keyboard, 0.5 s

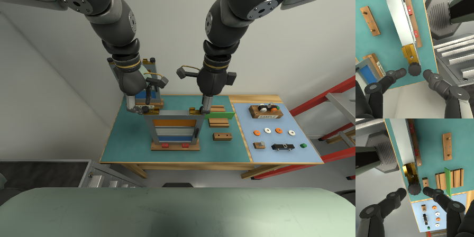R 91 311 271, 0 100 0, 15 0 99, 29, tips 0 -24 144, 23 103 129, 0 22 146, -23 103 129. L -117 310 271, 0 100 0, -36 0 -93, 29, tips 0 24 145, 23 -103 129, 0 -23 146, -23 -102 129. Base. Head 0 55. Camera 647, 0 82 57, 100 0 0

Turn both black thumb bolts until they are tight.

R> f8 e18 x8 thumb 0 4 0 middle 0 -4 0 L> f8 e18 x10 thumb 0 -4 0 middle 0 4 0
